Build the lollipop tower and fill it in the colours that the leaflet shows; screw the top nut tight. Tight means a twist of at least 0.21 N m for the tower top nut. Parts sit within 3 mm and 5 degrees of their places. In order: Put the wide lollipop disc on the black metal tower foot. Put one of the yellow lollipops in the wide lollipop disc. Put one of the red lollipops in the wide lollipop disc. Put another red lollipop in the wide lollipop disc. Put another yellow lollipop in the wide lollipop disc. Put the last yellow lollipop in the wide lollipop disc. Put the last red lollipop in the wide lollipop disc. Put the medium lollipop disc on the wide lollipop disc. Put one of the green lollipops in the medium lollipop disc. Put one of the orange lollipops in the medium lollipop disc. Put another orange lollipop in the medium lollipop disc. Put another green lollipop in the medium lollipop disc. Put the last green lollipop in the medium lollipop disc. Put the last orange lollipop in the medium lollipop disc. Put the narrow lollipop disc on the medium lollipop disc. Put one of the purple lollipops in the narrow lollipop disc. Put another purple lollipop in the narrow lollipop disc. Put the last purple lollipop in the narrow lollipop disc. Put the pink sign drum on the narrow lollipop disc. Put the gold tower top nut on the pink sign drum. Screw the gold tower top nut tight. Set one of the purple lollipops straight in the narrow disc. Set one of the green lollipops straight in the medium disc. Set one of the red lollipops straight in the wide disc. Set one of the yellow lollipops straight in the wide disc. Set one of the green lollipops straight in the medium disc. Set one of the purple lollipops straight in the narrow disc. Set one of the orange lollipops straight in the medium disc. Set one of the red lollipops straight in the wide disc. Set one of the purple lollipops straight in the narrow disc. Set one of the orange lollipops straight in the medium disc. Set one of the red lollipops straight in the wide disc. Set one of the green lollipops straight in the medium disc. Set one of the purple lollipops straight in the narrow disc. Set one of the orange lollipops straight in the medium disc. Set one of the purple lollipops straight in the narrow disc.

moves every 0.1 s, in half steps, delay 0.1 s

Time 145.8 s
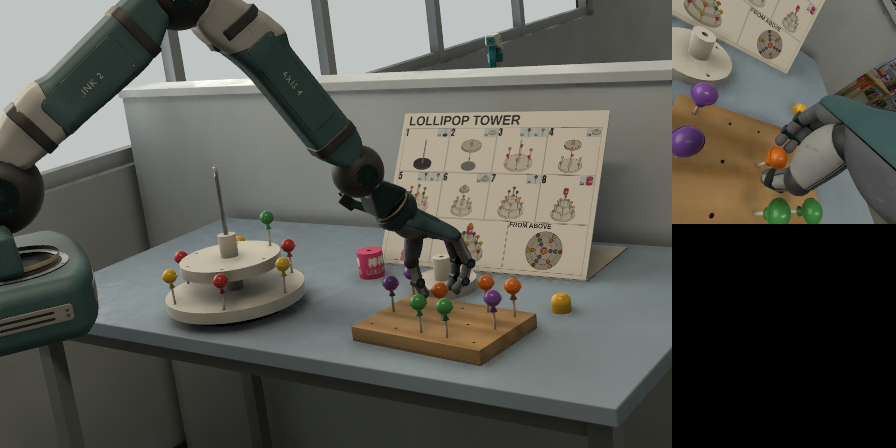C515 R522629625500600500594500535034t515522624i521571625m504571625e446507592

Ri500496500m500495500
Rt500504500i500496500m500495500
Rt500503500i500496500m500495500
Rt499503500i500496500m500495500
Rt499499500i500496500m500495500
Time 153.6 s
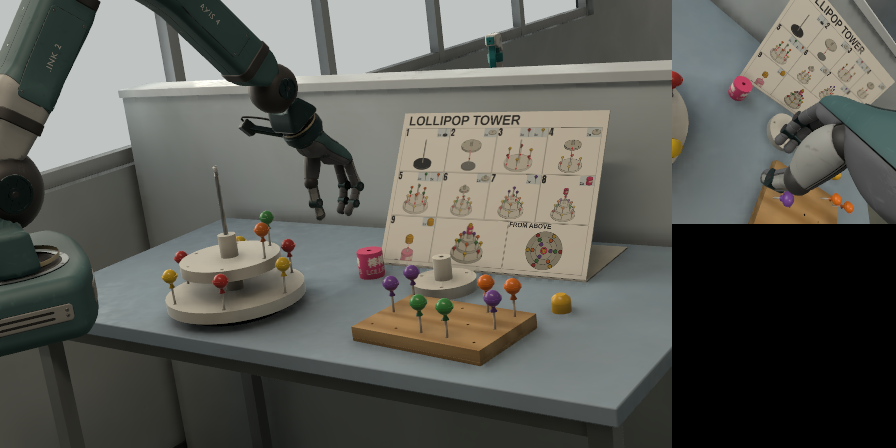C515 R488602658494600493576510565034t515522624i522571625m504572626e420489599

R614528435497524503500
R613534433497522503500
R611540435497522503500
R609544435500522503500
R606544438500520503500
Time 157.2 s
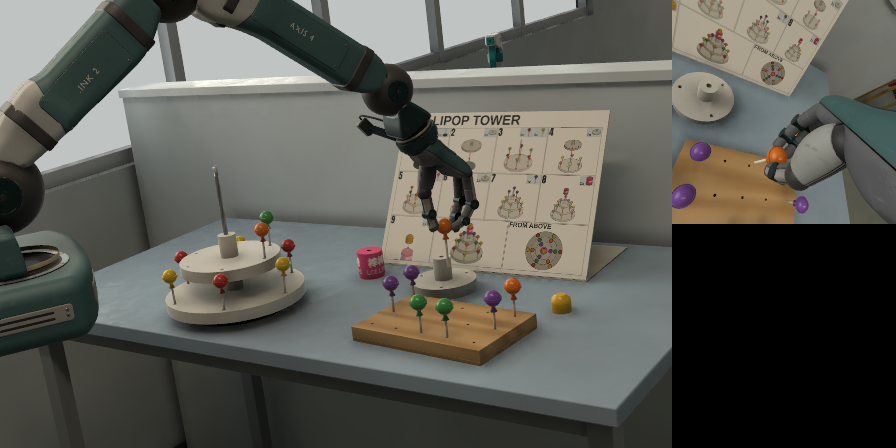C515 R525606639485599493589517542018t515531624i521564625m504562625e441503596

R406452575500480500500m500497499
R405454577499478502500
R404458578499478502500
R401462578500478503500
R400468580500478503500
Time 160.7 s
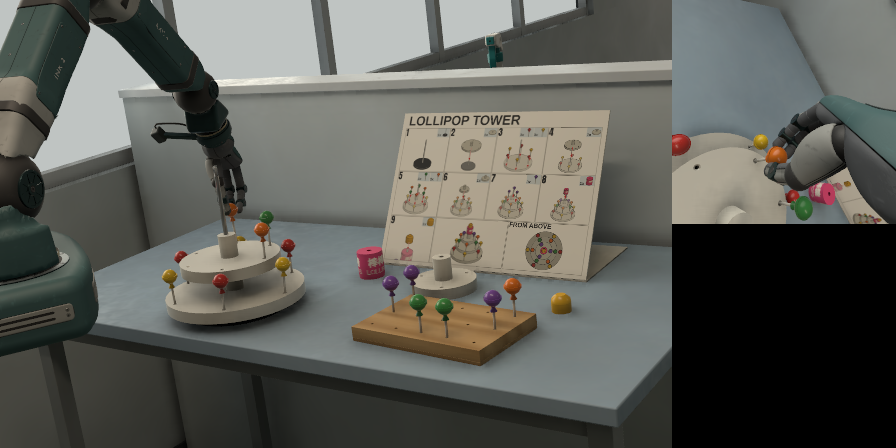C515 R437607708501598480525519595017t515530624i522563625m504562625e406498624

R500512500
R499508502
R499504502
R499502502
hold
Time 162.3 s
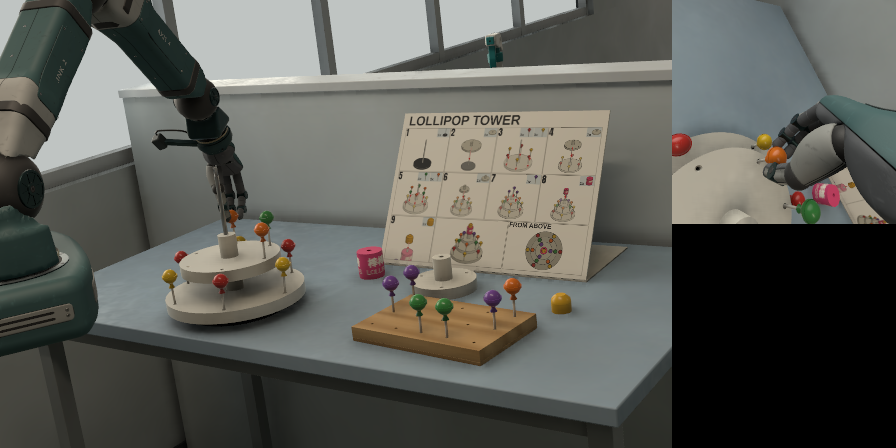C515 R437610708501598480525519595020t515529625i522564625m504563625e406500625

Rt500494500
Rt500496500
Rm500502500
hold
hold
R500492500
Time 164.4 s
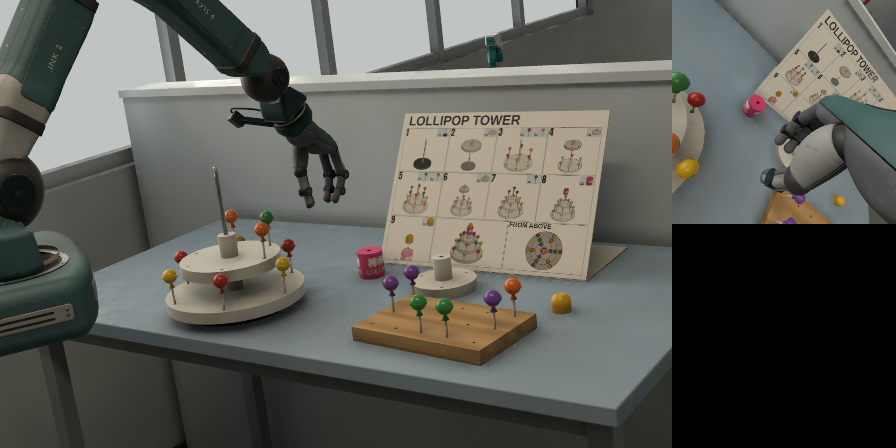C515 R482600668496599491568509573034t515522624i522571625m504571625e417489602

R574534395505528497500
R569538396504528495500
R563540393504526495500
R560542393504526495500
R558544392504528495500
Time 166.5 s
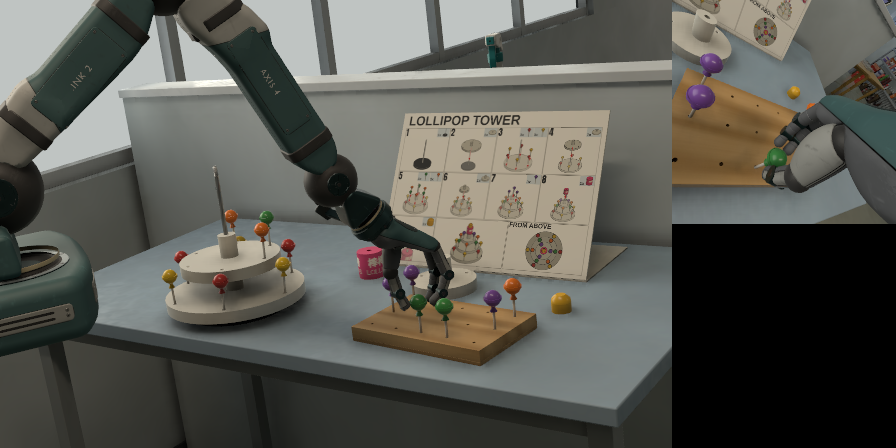C515 R513629615500600500595500532025t516527624i521568625m504567625e443502588

Rt500504500m500495500
Rt500504500i500495500
Rt500499500i500501500m500495500
Rt500504499i500498500m500500499
Rt500509498i500496499m500499499
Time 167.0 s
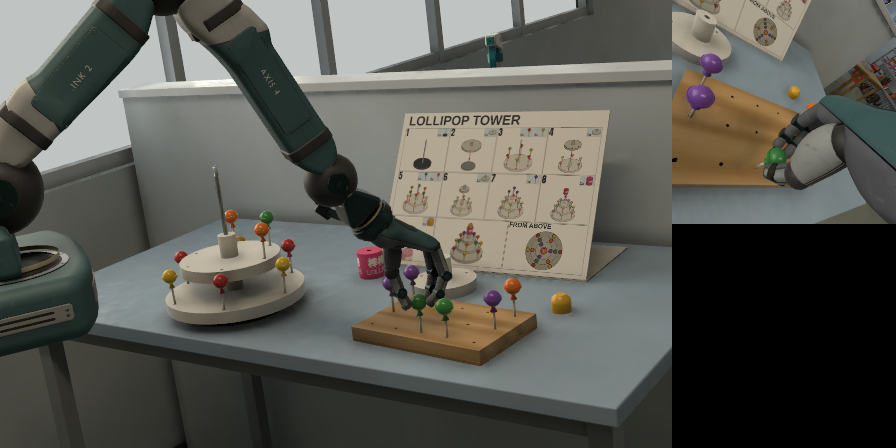C515 R513629615500600500595500532020t515528625i521565626m504562626e443502588

hold
R500490500t500507499
R500474500m500497499
R496454502
R490432505t501506498i499495498
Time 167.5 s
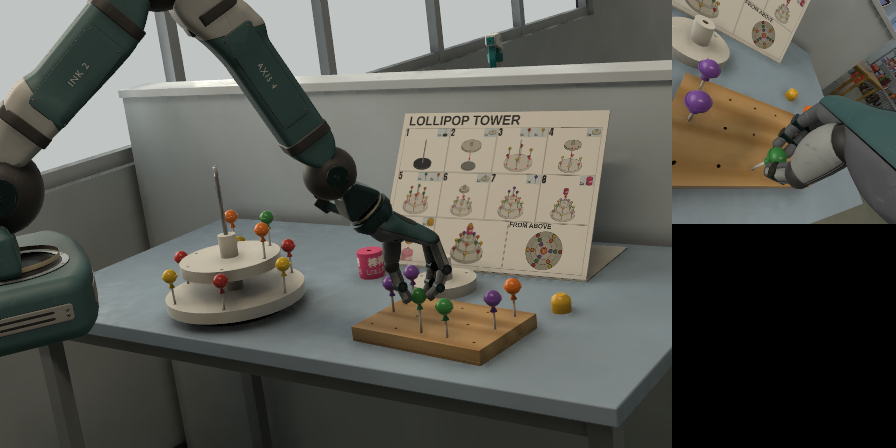C515 R513625615500600500595500532019t515530625i521565626m504563625e442500587

R471420515500496500500t501507498
R448422529500490500500
R429428542499486502500t501508498i500495499
R417432550499482502500t500509498
R412434553500480500500
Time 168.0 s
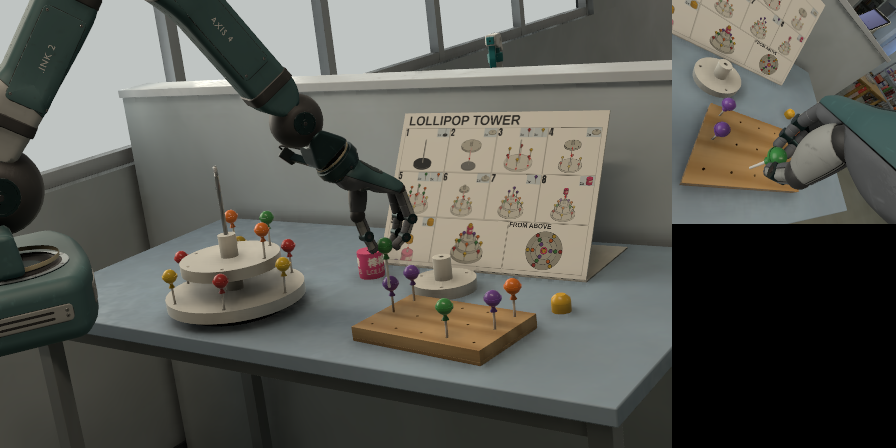C515 R501605622501600500592500539018t516530625i521564625m504563625e425487585

R411434555502480501500
R409434557500480503500
R409436559500478503500
R407440562500476503500
R409444566500474503500
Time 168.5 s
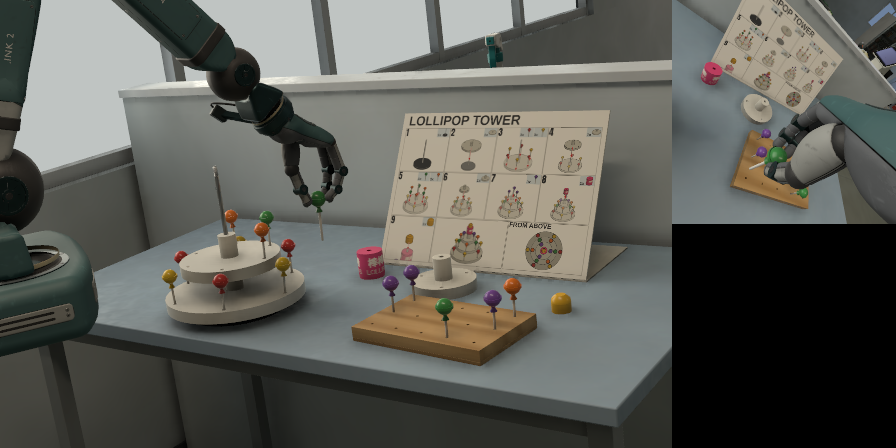C515 R478588636501600500583499556018t515531625i521565625m504563625e403477581

R408450574502472501500
R408456579502470501500
R409464585500470503500
R411472592500470503500
R412480596502470501500
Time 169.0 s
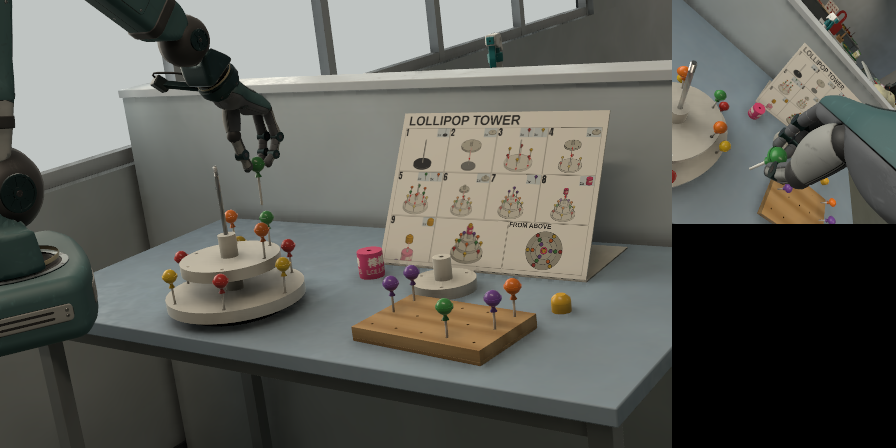C515 R455576655501600500565500576018t515531625i521565625m504563625e390475576

R414486600502470501500
R414494600500472503500
R417502603502472501500
R418516601502474501500
R422534597502476501500
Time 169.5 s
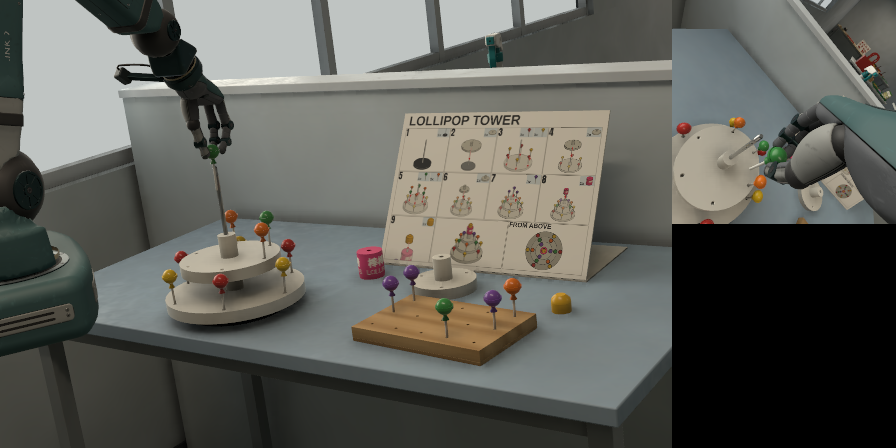C515 R435574680501600500543500590018t515531625i521565625m504563625e391476584

R431556586502480501500
R443580570502486501500
R458596549502490501500
R475598529
R487582512
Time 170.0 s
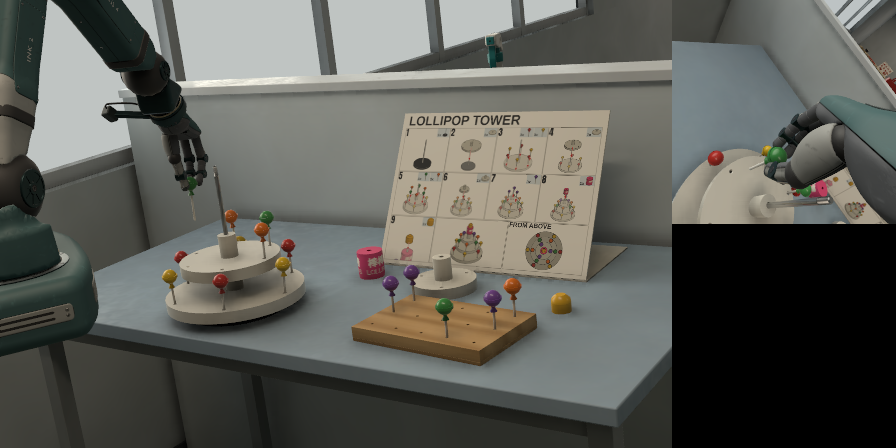C515 R421593698500600499530501595018t515531625i521565625m504563625e395483604

R493556505
R497532500
R498514499501498498500
hold
hold
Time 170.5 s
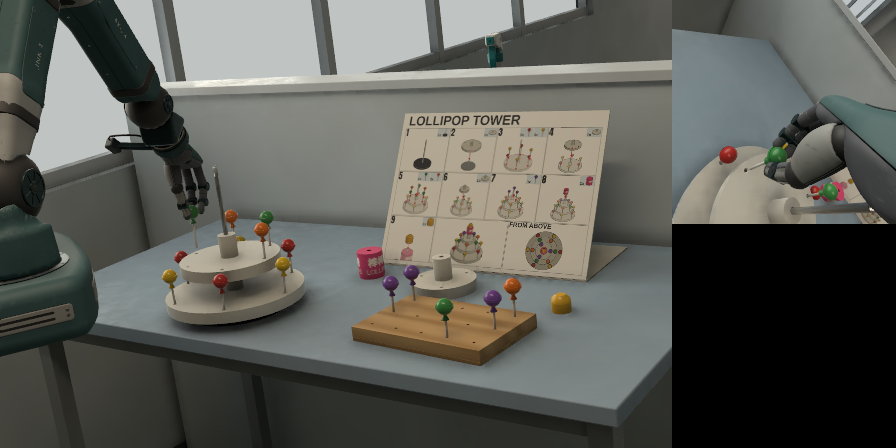C515 R420604699500600500529500596018t515531625i521565625m504563625e397487612

hold
R497502500503496497500
R496506499504492493500
R494508498502490491500
R494506498502490491500
R494504498
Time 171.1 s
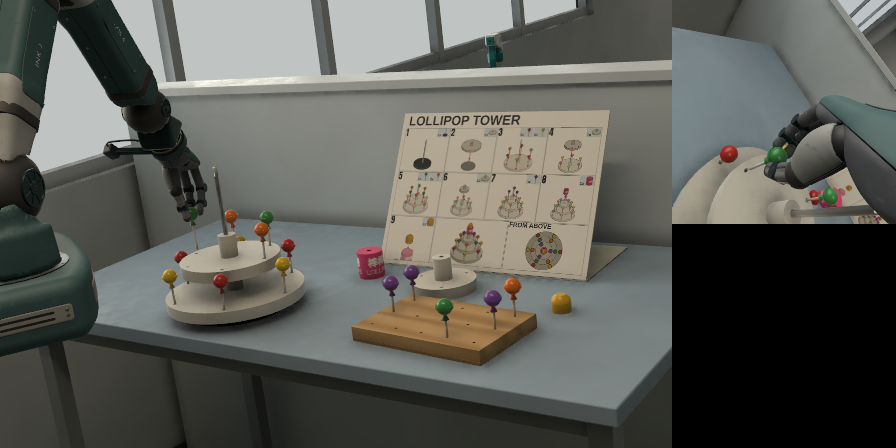C515 R420605699504600502525497597018t515531625i521565625m504563625e397488612

R498500499501498498500
R500500500
hold
hold
R498504499
R498510499
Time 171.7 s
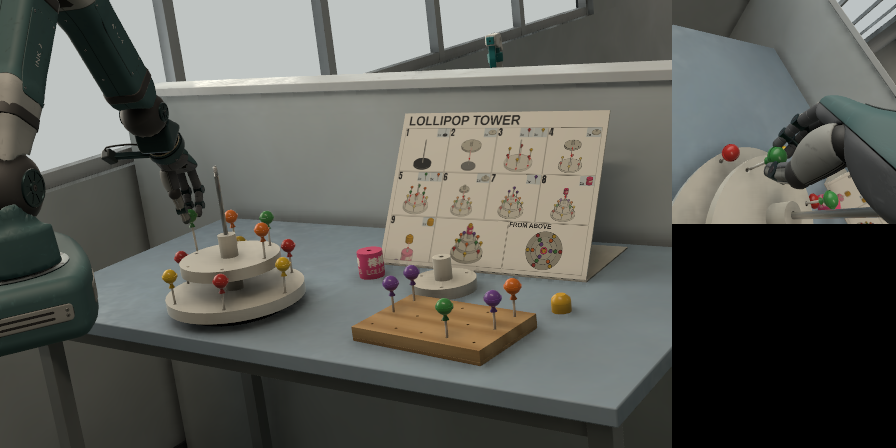C515 R419605699507600503522496598018t515531625i521565625m504563625e397488613

R500514500
R500514500
R501514498t501508497i499494498
R498512499
R498508499501498498500
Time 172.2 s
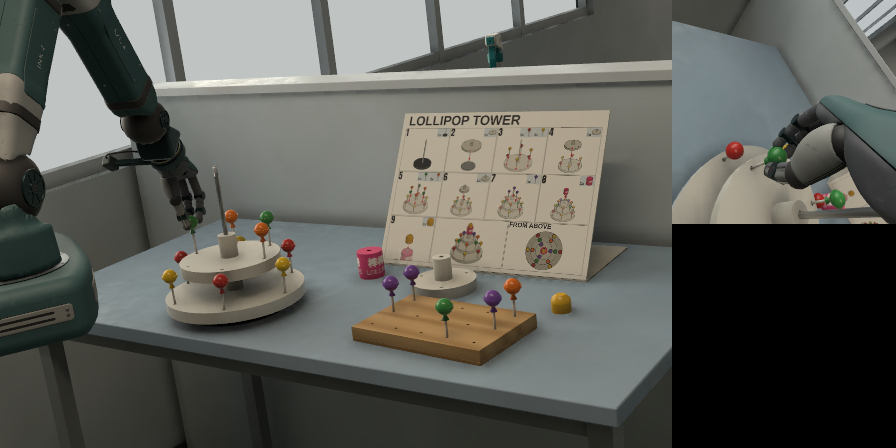C515 R419609699506600503522496598018t515531625i521564625m504563625e397489615

R497504500
hold
R500502500
R500502500
R500502500
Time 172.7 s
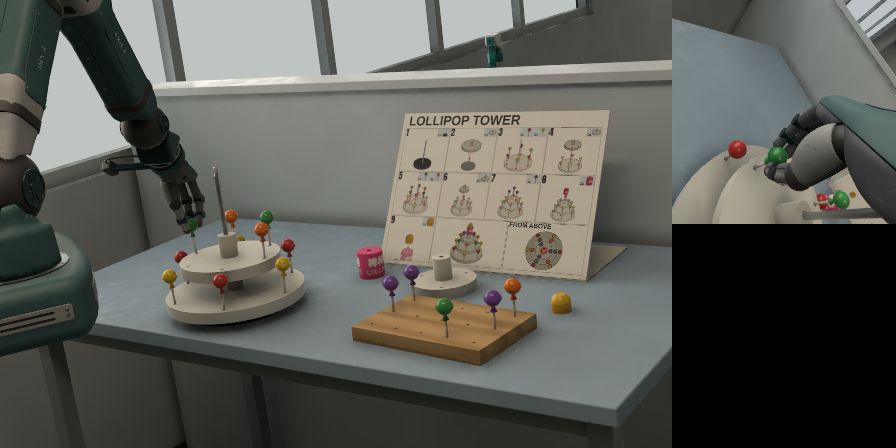C515 R419610699507600504521495598018t515530624i521564625m504563625e397490616

hold
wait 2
Rt501504500i500497500m500499500
Rt500500501i500499500m500499500
Rt500498500i500502500m500502500
Rt500496500i500504500m500505500
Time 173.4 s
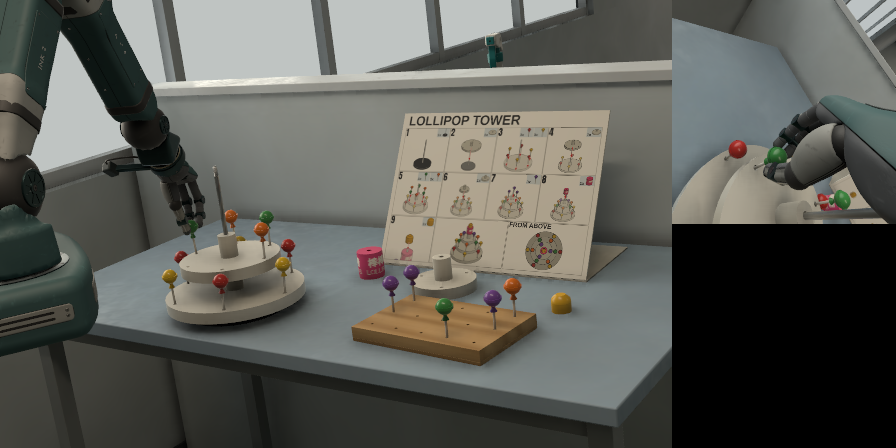C515 R419610699507600504521495598020t515529625i521565626m504563625e397490616

Rt500494499i500507500m500508500
Rm500507500
Ri500503500
hold
R500492500
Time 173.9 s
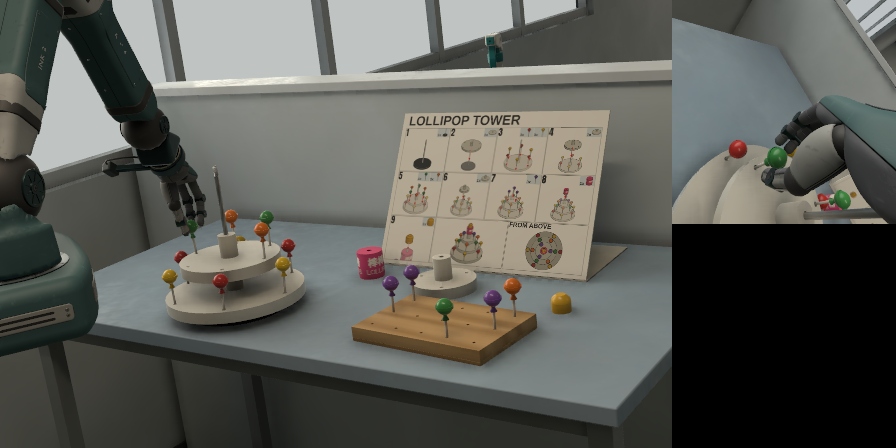C515 R419610699507600504521495598033t515523624i521571626m504571625e397490616

R498474499
R503448497
R507422495500502500500
R519404490499504502500
R535398480499510502500
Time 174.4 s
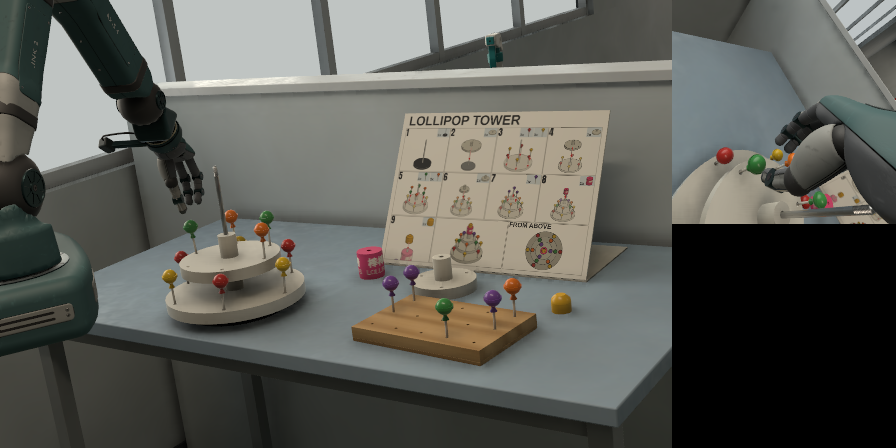C515 R420597698507600504522495597033t515523624i521571626m504571625e396485609

R558408466499516502500
R580428453499520502500
R596456443499524502500
R606478438499528502500
R611494435499530502500
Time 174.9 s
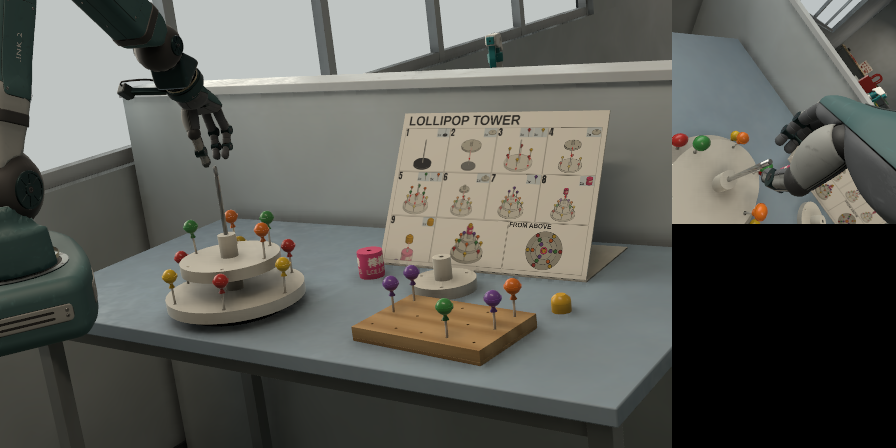C515 R438578687506600502539496592033t515523624i521571626m504571625e395478593

R614502432499530502500
R614508429499530502500
R611514426499530502500
R608522424500530500500
R603530420500528500500
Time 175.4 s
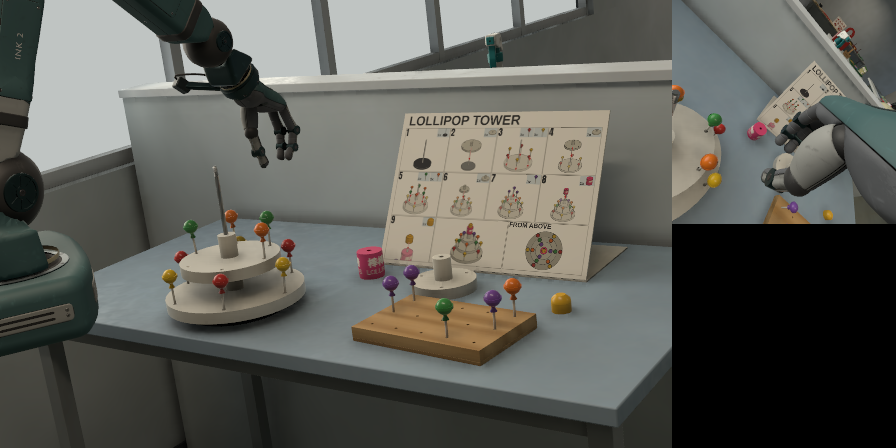C515 R466579669504600500563498578033t515523624i521571626m504571625e400478589

R600536417500528500500
R596542413499528502500
R591548412499528502500
R585556410500526500500
R580560410500526500500
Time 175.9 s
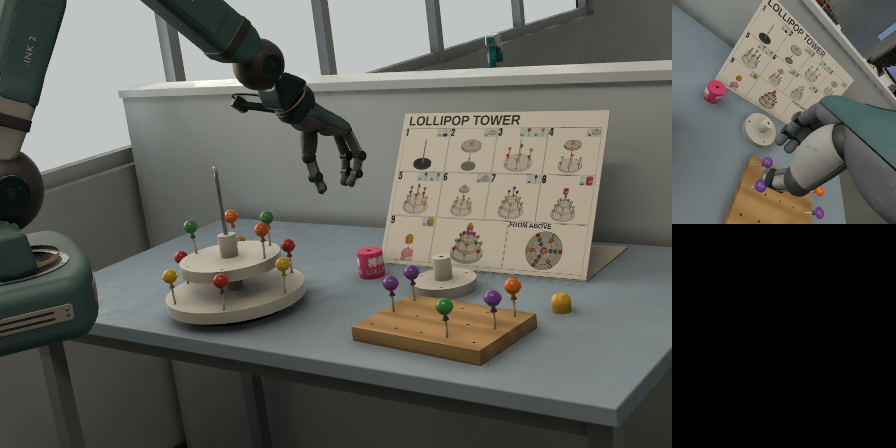C515 R489590648502600499580499559033t515523624i521571626m504571625e410481589

R574564411500526500500
R573568409500524500500
R570568410500524500500
R570568410500524500500
R570568410500524500500
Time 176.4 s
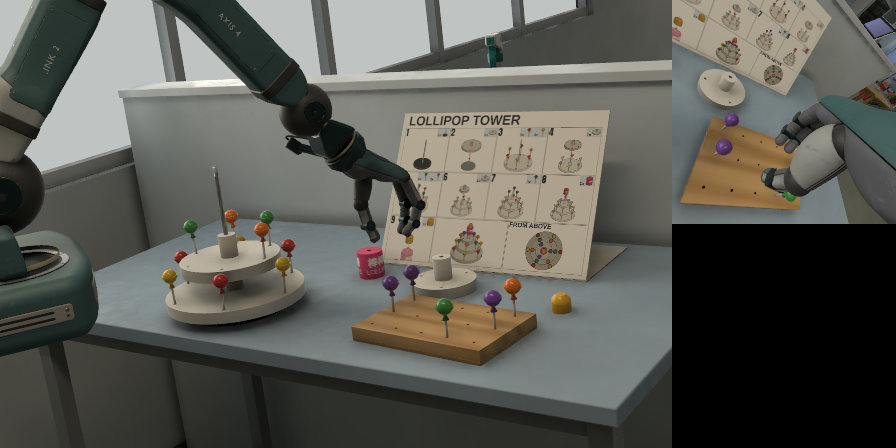C515 R508607625500600500592500540033t515523624i521571626m504571625e426488588

R563562417500520500500
R553554429500516500500
R538548446500512500500
R522550469
R509548487500502497500
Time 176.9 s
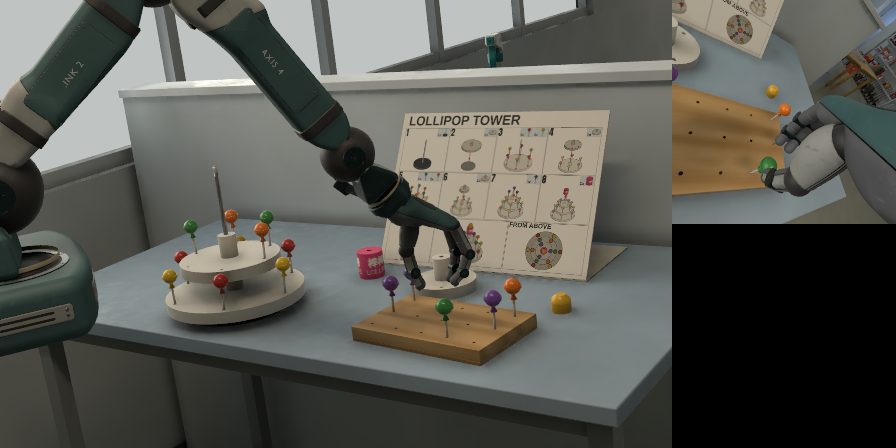C515 R521621608499600500597501525033t515523624i521571626m504571625e441498584

R504542493
R501530496
hold
hold
R498500499
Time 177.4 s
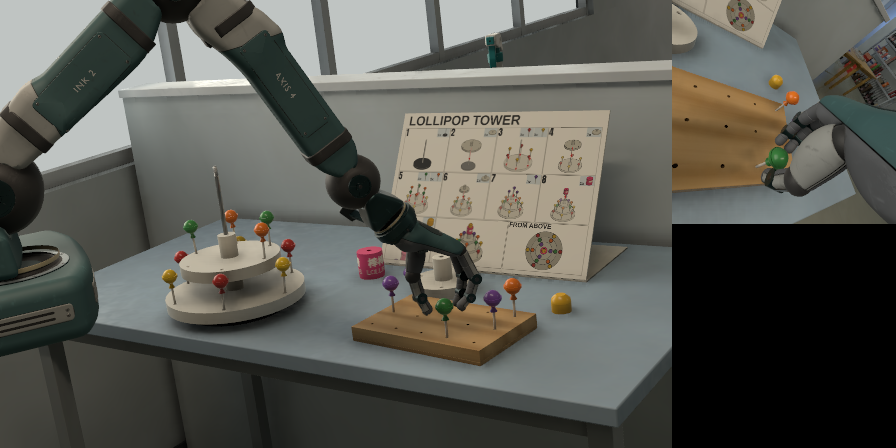C515 R522629607500600500597500525033t515523624i521571626m504571625e446504584

hold
Rt500504501i500494500m500495500
hold
Ri500494500
Rt500505500i500494500m500495500
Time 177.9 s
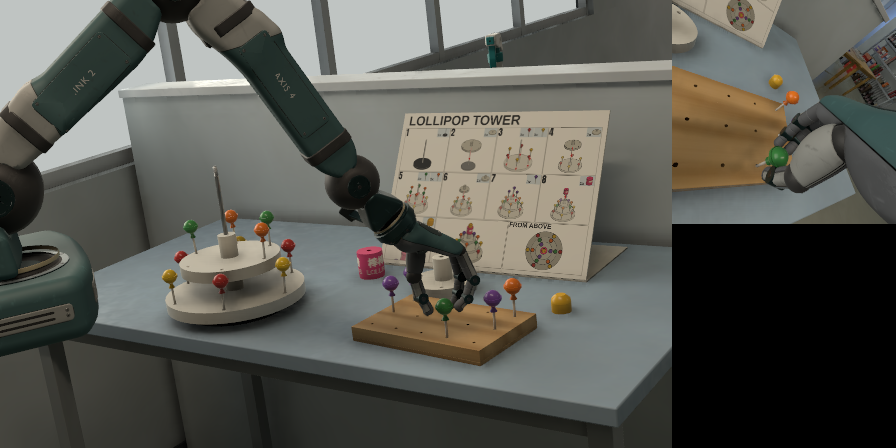C515 R522629607500600500597500525026t515526625i521566626m504567625e446504584

Rt500506500i500494500m500495500
Ri500494500
Rt500500499i500499499m500495500
Rt500504499i500497499m501500500
Rt500509497i500495498m501499499
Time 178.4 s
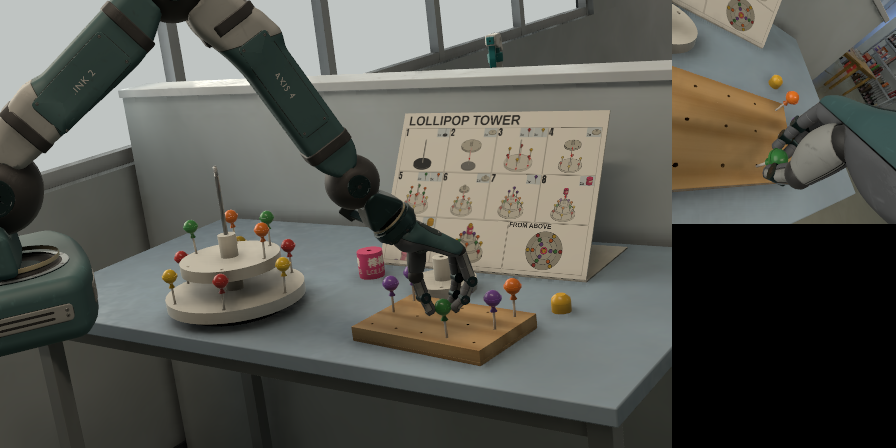C515 R522629607500600500597500525019t515528625i521562626m504562626e446504584

Rt501512497i500493498
R500490500t501510498m500498499
R500474500m500497499
R495452503
R488434508
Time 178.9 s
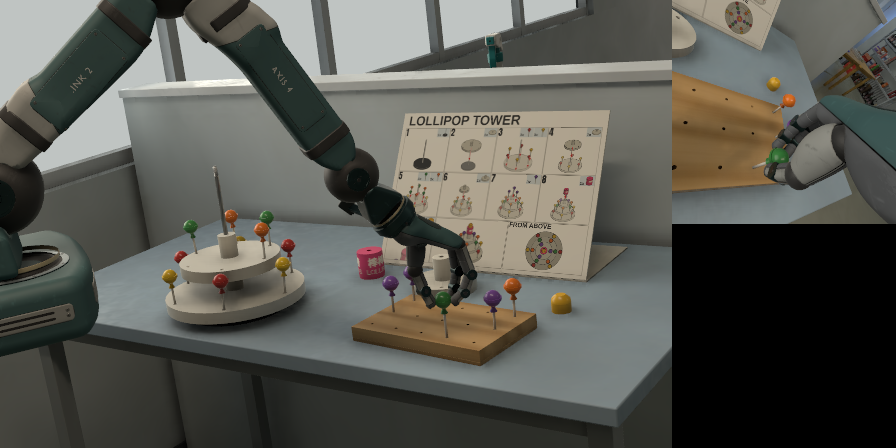C515 R522626607500600500597500525017t515530625i521562625m504563625e445502584

R472430521499496502500
R447440537499490502500
R426452552500484500500
R412460562500482500500
R404462568500480503500
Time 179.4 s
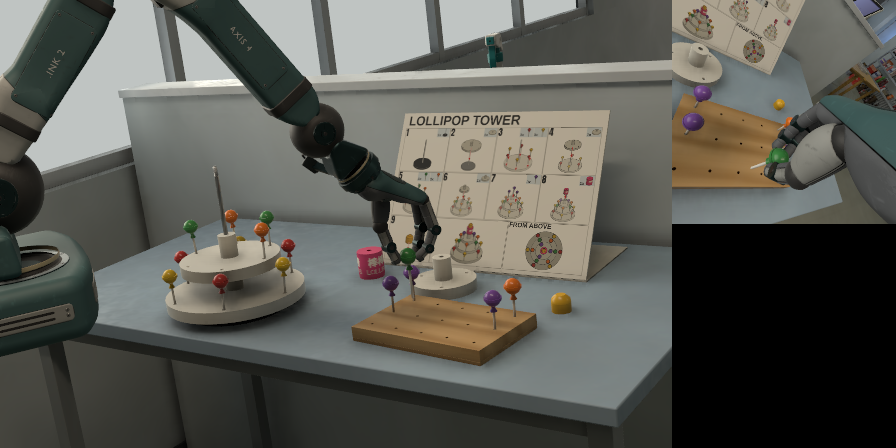C515 R509610616501600500594499533017t515530625i521562625m504563625e431491584

R402464571500478503500
R401466573500476500500
R399470574500474500500
R396476574500474503500
R395482576500472503500
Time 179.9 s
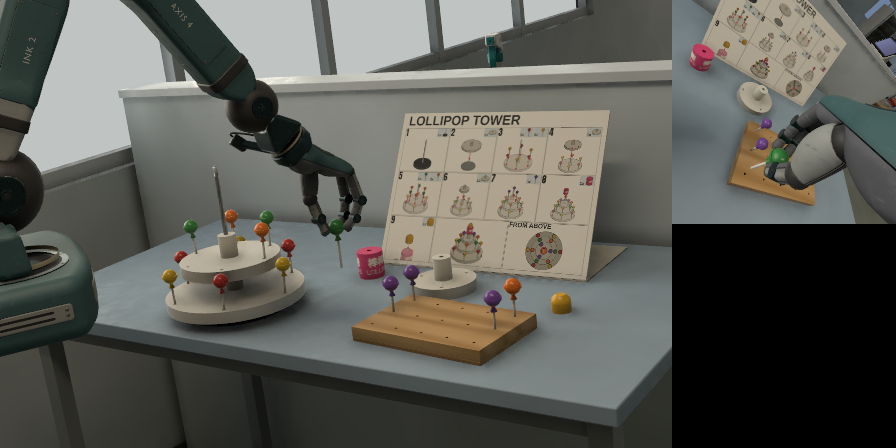C515 R483601634501600500585499553017t515530625i521562625m504563625e413481586

R394486578502470501500
R393490579502470501500
R393494579500470503500
R393496579500468503500
R395500576502468501500t502509498
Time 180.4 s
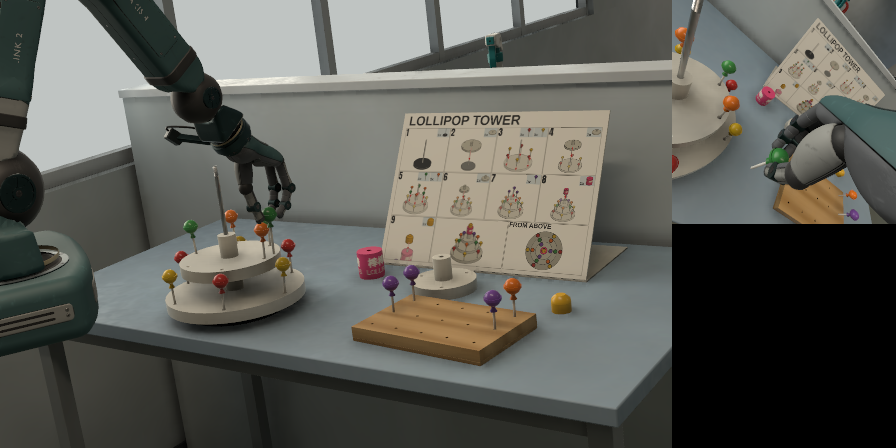C515 R456598653500600500567500574017t515530625i521562625m504563625e401478587

R400500570502470501500
R415506559502476501500
R438514544502482501500
R461524530502490501500
R479530516
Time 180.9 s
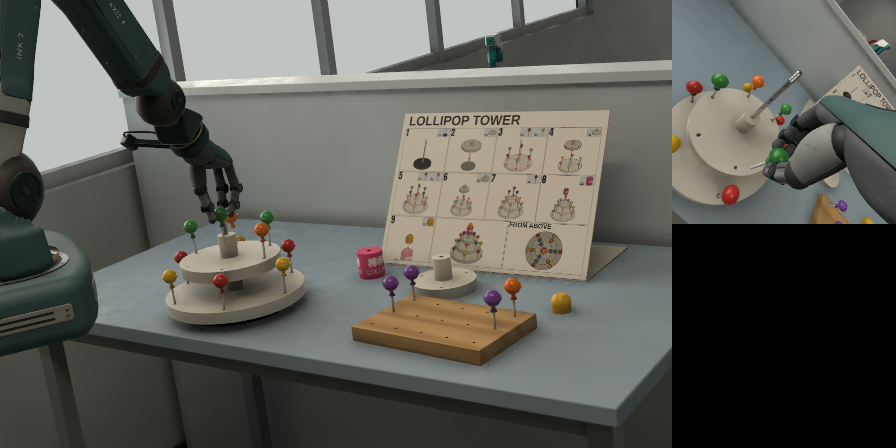C515 R437599667501600500550500587017t516530625i521562625m504563625e397479592

R489526506
R496514502
hold
hold
hold
R499502502497496500500
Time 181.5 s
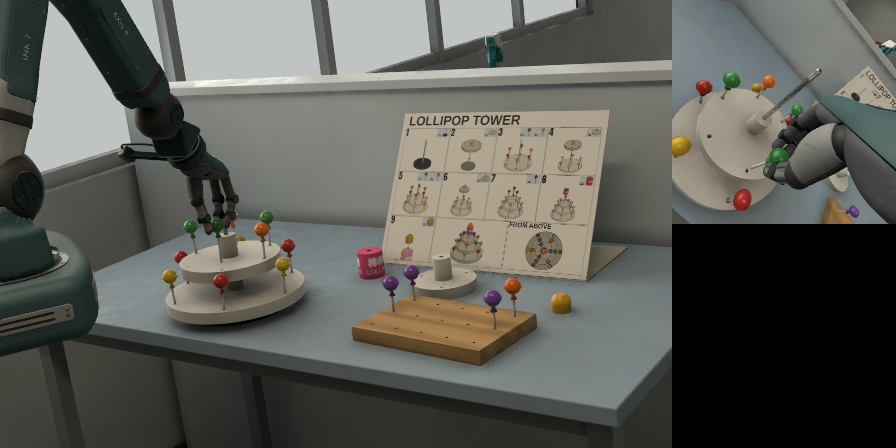C515 R435604669500600500549500587017t516530625i521562625m504563625e399480596

R496506502494492498500
R497508503494492498500
R499506502496494499500
R498502499498496499500
R498500499498498499500
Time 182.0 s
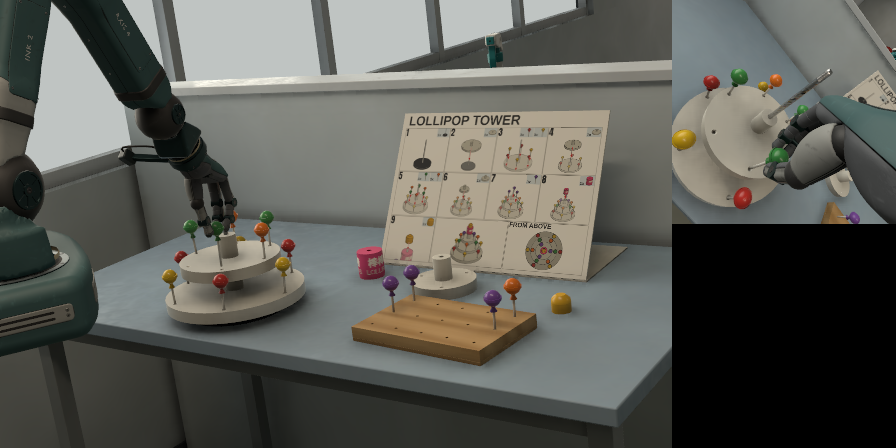C515 R434605669501600496544503590017t516530625i521562625m504563625e399481598

hold
hold
R502506501
R502512501
R500514500
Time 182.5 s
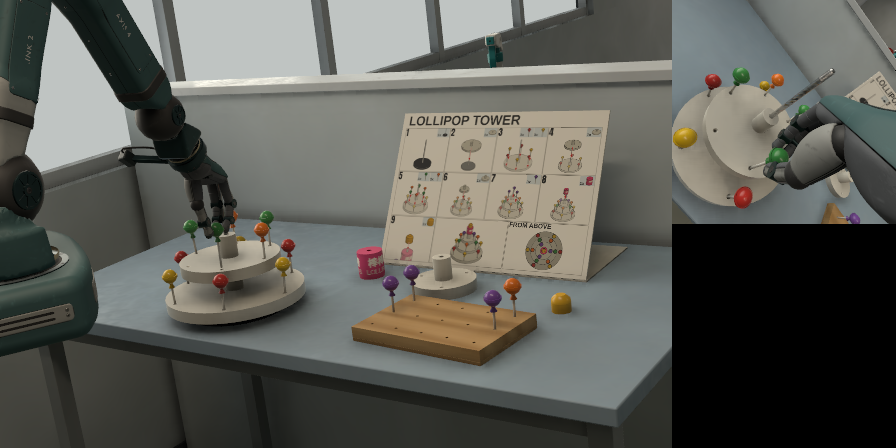C515 R434606669502600496544503590017t516530625i521562625m504563625e399481598

R500514500
R501514498
R501512498
R500508497
R500504497
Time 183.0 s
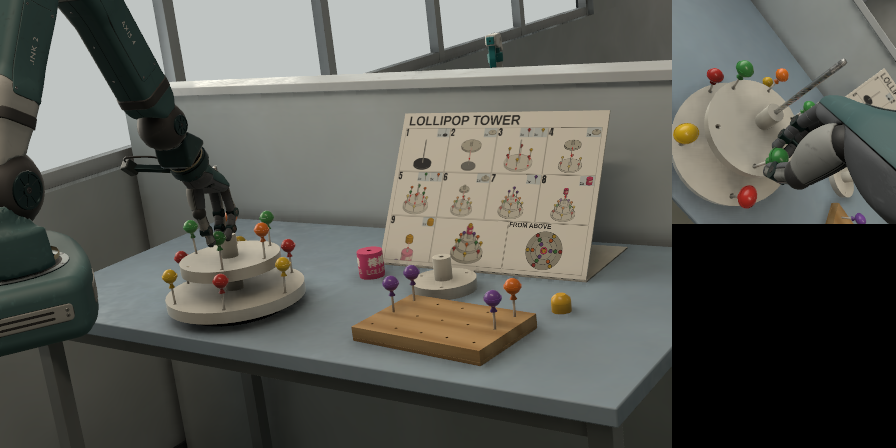C515 R434610669502600496544503590017t516530625i521562625m504563625e401483601

R501502498
R501502498
R501502498
R500502500
hold
